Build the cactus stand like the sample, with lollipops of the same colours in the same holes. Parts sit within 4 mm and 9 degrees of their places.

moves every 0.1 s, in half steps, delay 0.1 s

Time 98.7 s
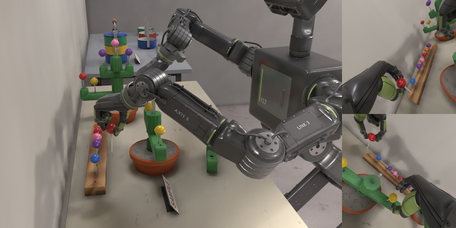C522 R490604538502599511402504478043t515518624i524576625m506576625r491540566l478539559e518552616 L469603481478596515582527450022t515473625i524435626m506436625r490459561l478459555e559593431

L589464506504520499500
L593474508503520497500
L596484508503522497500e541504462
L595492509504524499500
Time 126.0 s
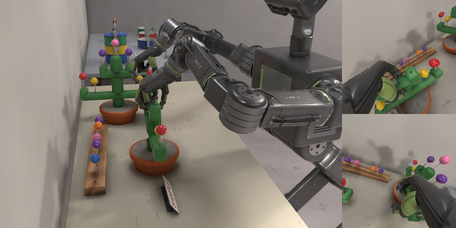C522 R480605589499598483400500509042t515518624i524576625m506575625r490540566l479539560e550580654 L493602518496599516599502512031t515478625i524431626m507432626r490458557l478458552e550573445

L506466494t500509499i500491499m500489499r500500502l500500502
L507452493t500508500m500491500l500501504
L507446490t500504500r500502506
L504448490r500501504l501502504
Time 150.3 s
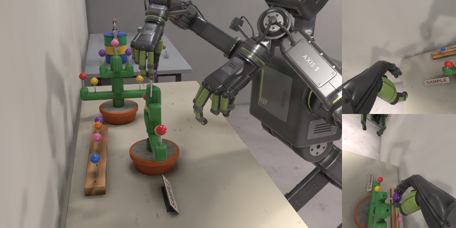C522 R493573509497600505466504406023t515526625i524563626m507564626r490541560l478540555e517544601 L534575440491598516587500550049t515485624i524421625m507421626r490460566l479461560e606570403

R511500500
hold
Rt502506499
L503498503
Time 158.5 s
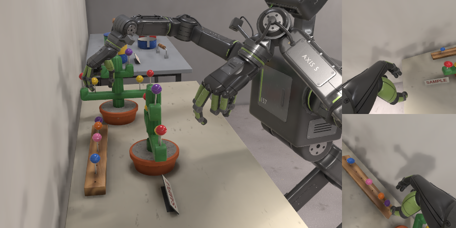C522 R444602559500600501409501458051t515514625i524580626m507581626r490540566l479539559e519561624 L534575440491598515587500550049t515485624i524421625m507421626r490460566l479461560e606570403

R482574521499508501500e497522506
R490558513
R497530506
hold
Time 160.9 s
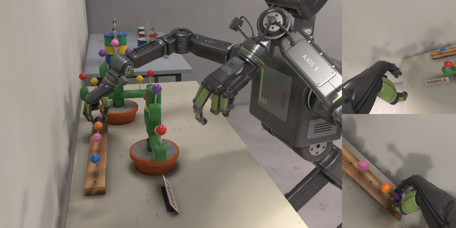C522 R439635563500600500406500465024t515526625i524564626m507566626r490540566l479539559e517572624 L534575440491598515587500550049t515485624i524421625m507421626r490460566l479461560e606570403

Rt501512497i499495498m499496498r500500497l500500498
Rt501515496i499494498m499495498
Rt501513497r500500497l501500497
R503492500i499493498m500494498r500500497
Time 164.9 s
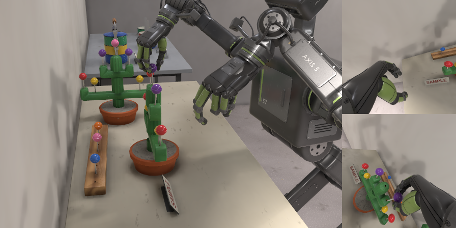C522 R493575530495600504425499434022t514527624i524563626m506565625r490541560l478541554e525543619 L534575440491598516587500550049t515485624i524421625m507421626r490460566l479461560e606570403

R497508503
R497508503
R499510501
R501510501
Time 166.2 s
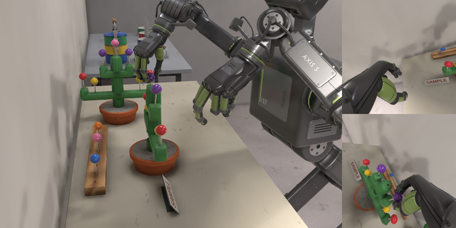C522 R491582529500599510425506434022t514527624i524563626m506565625r490541560l478541554e523544616 L534575440491598516587500550049t515485624i524421625m507421626r490460566l479461560e606570403

hold
R503498503
hold
Rt500504500
Rt500501500i500499500m500499500
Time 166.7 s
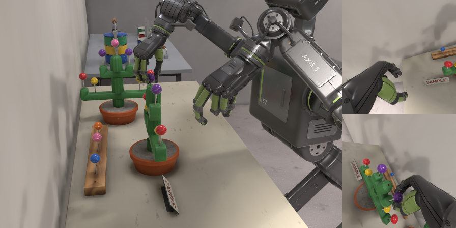C522 R491583529500599510425507434022t514527624i524563626m506565625r490541560l478541554e522544615 L534575440491598516587500550049t515485624i524421625m507421626r490460566l479461560e606570403

Rt500499500i500501500m500501500
Rt500497500i500504500m500504500
Rt500495500i500506500m500506500
Rt501491500i500512500m500509500r500500502l500500502
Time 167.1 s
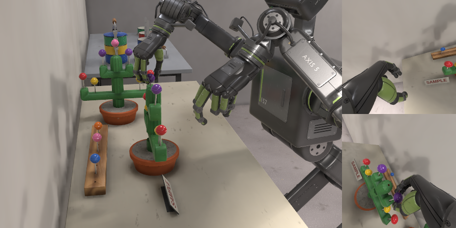C522 R491583529500599510425507434024t514525624i524564626m506566625r490541560l478541554e522544615 L534575440491598516587500550049t515485624i524421625m507421626r490460566l479461560e606570403

Rt501495500r500500503
Ri500506500
Rr500500502l500500502
Rr500500502
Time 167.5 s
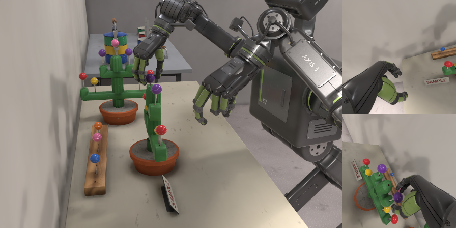C522 R491583529500599510425507434042t515519624i524576626m506576625r490541563l478540557e522544615 L534575440491598516587500550049t515485624i524421625m507421626r490460566l479461560e606570403

R501496501r500500502
R501494501
R501488501r500499501l501499501
R503468500r500499501e507484493
R503452500e510478490
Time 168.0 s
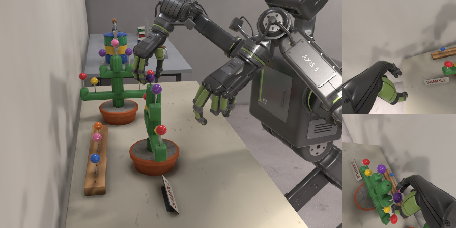C522 R491582529500599510425507434042t515519624i524575626m506576625r490541565l478540558e523544615 L534575440491598516587500550049t515485624i524421625m507421626r490460566l479461560e606570403

R503466500l500499501e507484493
R504488501
hold
R500498503
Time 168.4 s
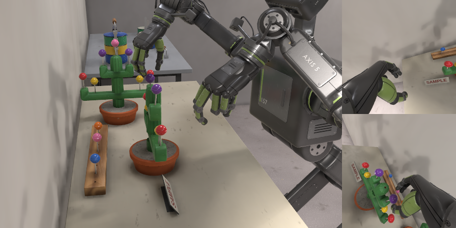C522 R491575528500599510425507434042t515519624i524575626m506576625r490540566l479539559e524541614 L534575440491598516587500550049t515485624i524421625m507421626r490460566l479461560e606570403

hold
hold
R469494503t500495500i500505500m500505500
R435492503497504500500
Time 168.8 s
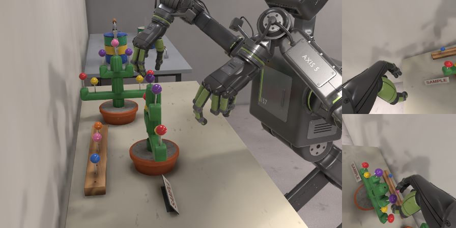C522 R491575528500599510425507434042t515519624i524575626m506576625r490540566l478539559e524541614 L534575440491598516587500550049t515485624i524421625m507421626r490460566l479461560e606570403

R412504503494506500500t500495500
R404518504493506501500
R405534505493506501500e477526483
R411546505493506501500e479526485
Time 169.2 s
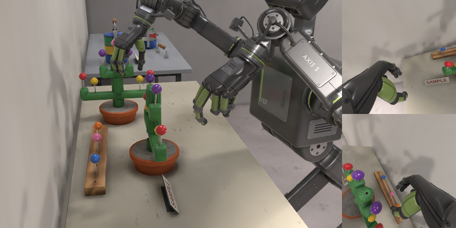C522 R473577529501600507423505436052t515514624i524580626m506581625r490540566l478539559e520545610 L534575440491598516587500550049t515485624i524421625m507421626r490460566l479461560e606570403

R422560505493506501500
R429572503496506501500
R441584503496506501500
R453588502496504501500
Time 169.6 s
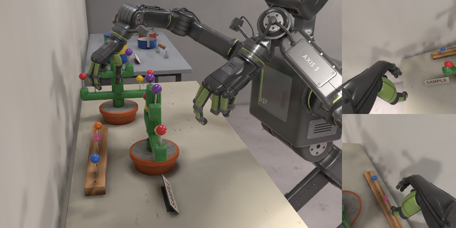C522 R457588529501600503421503439052t515513624i524580626m506581625r490540566l478539559e514552607 L534575440491598515587500550049t515485624i524421625m507421626r490460566l479461560e606570403

R463594503e484540496
R472594503497502503500e486540497
R482580502e490534499
R490562501
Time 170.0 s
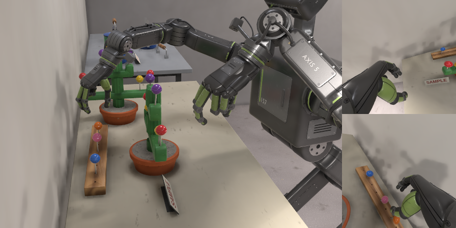C522 R447608529501600502419501441052t515513624i524580626m506581625r490540566l478539559e511562606 L534575440491598516587500550049t515485624i524421625m507421626r490460566l479461560e606570403

R496534501
hold
hold
hold
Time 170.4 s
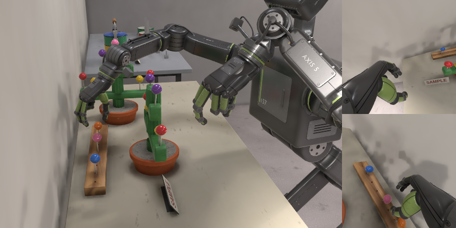C522 R445620530500600501419500441052t515513624i524580626m506581625r490540566l478539559e510565606 L534575440491598516587500550049t515485624i524421625m507421626r490460566l479461560e606571403

hold
R503526494499502499500t500506500i500495500m500495500
R506552489
R506560491t500506500i500495500m500495500
R503550497t500504500i500494500m500495500
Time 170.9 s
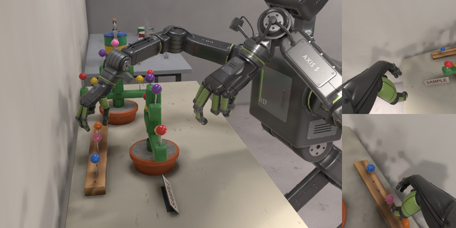C522 R445624529500600500419501442048t515516624i524578626m506578625r490540566l478539559e509568605 L534575440491598516587500550049t515485624i524421625m507421626r490460566l479461560e606571403

R503536500t500504500i500494500m500495500
R501522501i500494500m500495500e497504494
R501510501t500504500i500494500m500495500
Rt500504500i500494500m500495500
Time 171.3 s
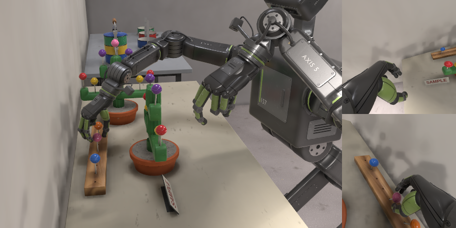C522 R445635528501600500419501442034t515522624i524570626m506571625r490540566l478539559e508571604 L534575440491598516587500550049t515485624i524421625m507421626r490460566l479461560e606571403

Rt500504500i500494500m500495500
Rt500504500i500494500m500495500
Rt500502500i500493500m500495500
Rt500499500i500499499m500495500
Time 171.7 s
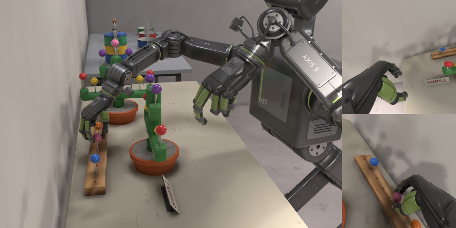C522 R445635528500600500419500442025t515525625i524564626m506566625r490540566l478539559e508571604 L534575440491598516587500550049t515485624i524421625m507421626r490460566l479461560e606571403

Rt500504499i499497499m500499499
Rt501510498i499496499m500499499r500500499l501501499
R501492501t501513497i499495498m500498498r500500497l501501497
R501468501t501510498i499495499
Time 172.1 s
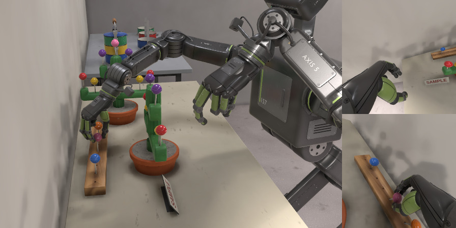C522 R445635528500600500419500442024t515524625i524562626m506563625r490540566l478539559e508571604 L534575440491598516587500550049t515485624i524421625m507421626r490460566l479461560e606571403

R503442500t501508499m500497499r500500497
R506428500t501507499r500500497l500500498
R508422500t500506499l500500498
R514412500500502500500m500498499r500501498l500500498e510460501
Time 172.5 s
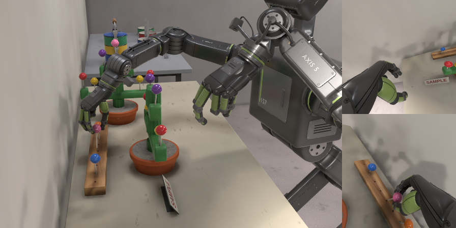C522 R446625528500600500418500442023t515526625i524563626m506564625r490540562l479540556e509567605 L534575440491598516587500550049t515485624i524421625m507421626r490460566l479461560e606571403

R518404498l500501498e513454498
R523402497t501506499i500496499l500501499e513456496
R527402496501502499500e513458493
R532404496m500498500e513458493
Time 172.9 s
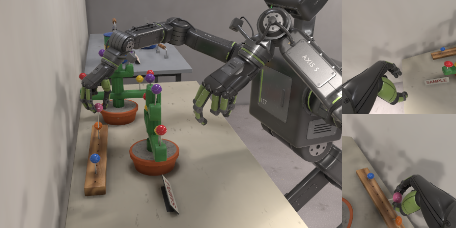C522 R448608527500600500418500443023t514525625i524562626m506564625r490541560l478540554e512558605 L534575440491598516587500550049t515485624i524421625m507421626r490460566l479461560e606571403

R538406493503504500500e516458493
R544412493e518456493
R552414490503504500500l501500501
R561420490503506500500
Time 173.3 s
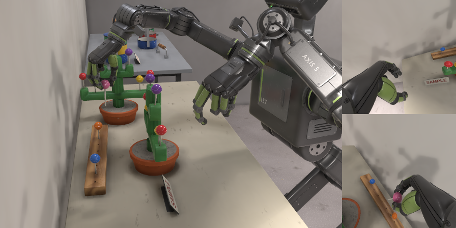C522 R456585525500600501416501445023t515525625i524562626m506564626r490541560l478541554e515549604 L534575440491598516587500550049t515485624i524421625m507421626r490460566l479461560e606570403

R568428488503506500500
R575438487503506500500
R582448485503506500500e530458493
R590460482503508500500e530458493
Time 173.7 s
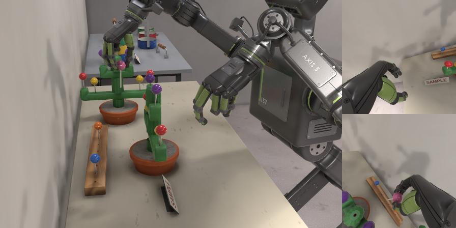C522 R471569522500600503414502449023t515525625i524562626m506564626r490541560l479541555e520540603 L534575440491598516587500550049t515485624i524421625m507421626r490460566l479461560e606570403

R592472484504508499500e527464490
R579488485503506500500e521472493
R559502488501504499500
R532504496501504499500
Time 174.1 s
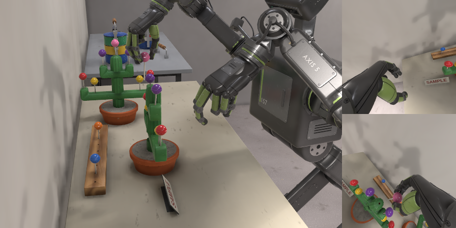C522 R489563518500600506411503454023t515525625i524562626m506564626r490541560l479541555e526532601 L534575440491598516587500550049t515485624i524421625m507421626r490460566l479461560e606571403

hold
hold
hold
hold
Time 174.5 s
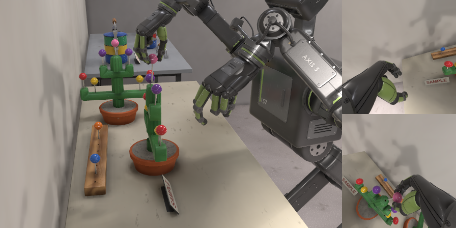C522 R493564517501600506411503455023t515525625i524562626m506564626r490541560l479541555e527531601 L534575440491598516587500550049t515485624i524421625m507421626r490460566l479461560e606570403

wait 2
R506506500499500496500
R507512499500500492500
R503514500
R497512503
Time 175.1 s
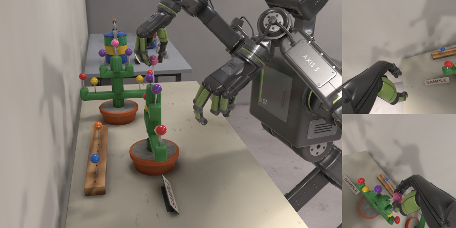C522 R494565517504600506411506455023t515525625i524562626m506564626r490541560l479541555e526531600 L534575440491598516587500550049t515485624i524421625m507421626r490460566l479461560e606570403

R496508504
R497508506
R501508504
R503510503
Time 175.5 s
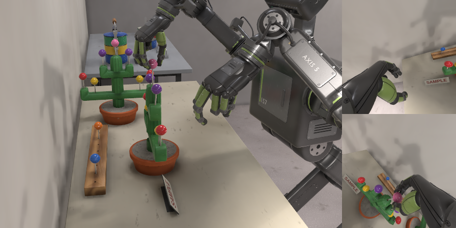C522 R493568517505600506411507455023t515525625i524562626m506564626r490541560l479541555e525533601 L534575440491598516587500550049t515485624i524421625m507421626r490460566l479461560e606570403

R501506501
hold
hold
hold
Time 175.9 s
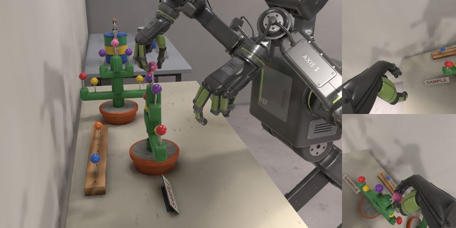C522 R493570517505600506411507455023t515525625i524562626m506564626r490541560l479541555e525533601 L534575440491598516587500550049t515485624i524421625m507421626r490460566l479461560e606570403

R506506500506500508500
R508514497510500518500
R510514496509500517500
R507510499507500510500t502506499
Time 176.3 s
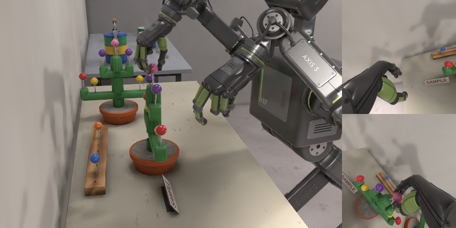C522 R494572517498599510410503455023t515525625i524562626m506564626r490541560l479541555e525532600 L534575440491598516587500550049t515485624i524421625m507421626r490460566l479461560e606570403

R504504501506500506500
hold
R500498503
hold
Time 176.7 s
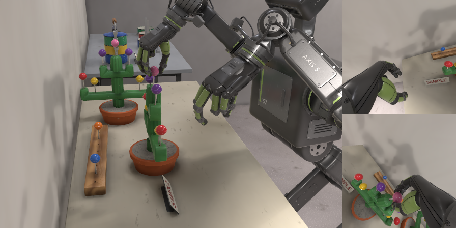C522 R494573516493599514410500455023t516525625i524562626m506564626r490541560l479541555e526531598 L534575440491598516587500550049t515485624i524421625m507421626r490460566l479461560e606570403

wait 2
Rt500503499i499498499m500499499
Rt499500500i500499500m500500501
Rt500498500i500502500m500502500
Rt500496500i500504500m500505500
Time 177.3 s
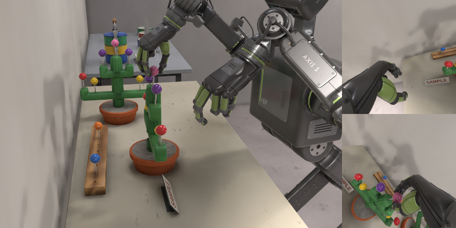C522 R494573516493599514410500455024t516525625i524563626m506564626r490541560l479541555e526531598 L534575440491598516587500550049t515485624i524421625m507421626r490460566l479461560e606570403

Rt500490500i500514499m500511499r500500501l500499501
Rt500492500r500500502l500500502
Rt500497500i499509500l500500502
Ri499502500r500500502l500500502
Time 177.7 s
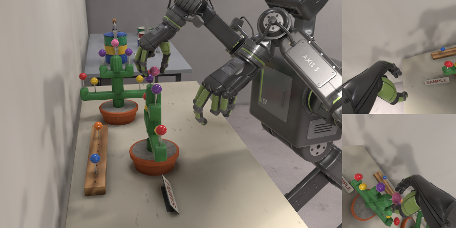C522 R494573516493599514410500455041t515517625i524573626m506573625r490541561l479540555e526531598 L534575440491598516587500550049t515485624i524421625m507421626r490460566l479461560e606570403

Rr500500502
Rl500500502
R503496503r500500502
R503492503l500500501
R501478501l500499501
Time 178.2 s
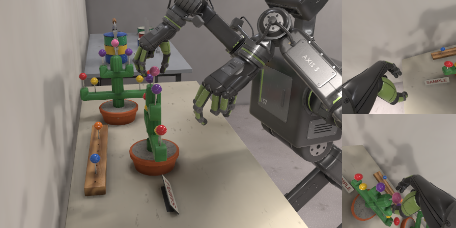C522 R494573516493599514410500455043t515518625i524576626m506576625r490541564l478540558e526531598 L534575440491598516587500550049t515485624i524421625m507421626r490460566l479461560e606570403

R503458500r500499501e513484496
R504458501e516484496
R504476501r500499501
hold
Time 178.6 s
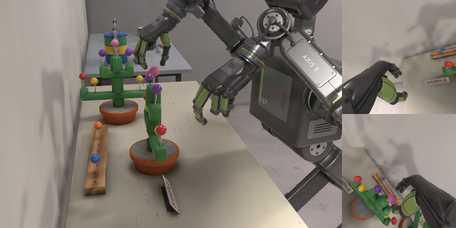C522 R494566516493599514410500455043t515518625i524576626m506576625r490540565l478539559e528528597 L534575440491598516587500550049t515485624i524421625m507421626r490460566l479461560e606570403

hold
hold
hold
hold
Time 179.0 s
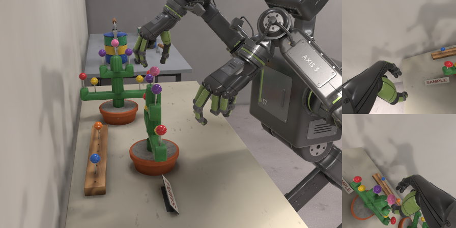C522 R494566516493599514410500456043t515518625i524576626m506576625r490540566l478539559e528528597 L534575440491598516587500550049t515485624i524421625m507421626r490460566l479461560e606571403

R501500504
hold
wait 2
R501464504t500489500i500511500m500512500
R503428503t500487500i500514500m500514500
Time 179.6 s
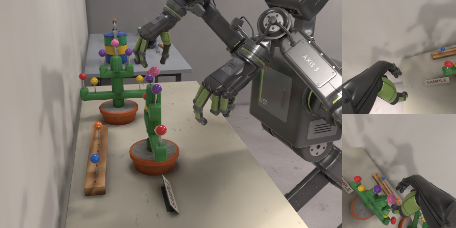C522 R494566516493599514410500456043t515518625i524576626m506576625r490540566l478539559e528528597 L534575440491598516587500550049t515485624i524421625m507421626r490460566l479461560e606571403

R504404504
R504400504500498500500e525472477
R503412503e524474476
R503432503e520480477
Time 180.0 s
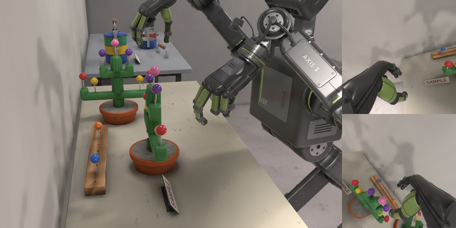C522 R494547516493599514411500455069t515505625i524589626m506589625r490540566l478539559e532524593 L534575440491598516587500550049t515485624i524421625m507421626r490460566l479461560e606570403

R501462504
R500486503
R500498503
hold
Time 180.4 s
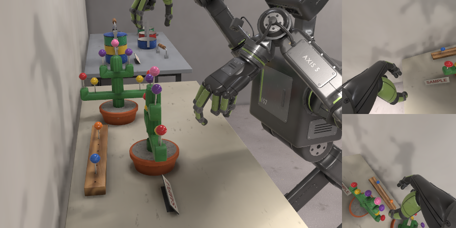C522 R495538516493599514411500455070t515505625i524589626m506589625r490540566l478539559e535521590 L534575440491598516587500550049t515485624i524421625m507421626r490460566l479461560e606570403

hold
hold
hold
hold
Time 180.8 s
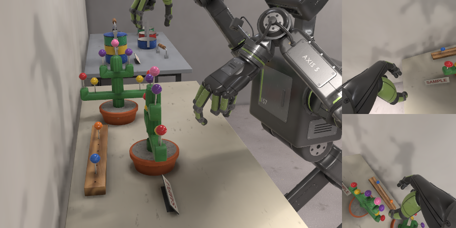C522 R494538516493599514411500455070t515505625i524589626m506589625r490540566l478539559e535521590 L534575440491598516587500550049t515485624i524421625m507421626r490460566l479461560e606570403

hold
hold
hold
hold
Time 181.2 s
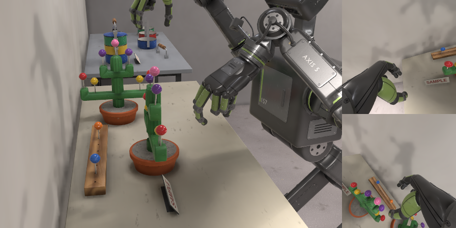C522 R494538516493599514411500455070t515505625i524589626m506589625r490540566l478539559e535521590 L534575440491598516587500550049t515485624i524421625m507421626r490460566l479461560e606570403

done
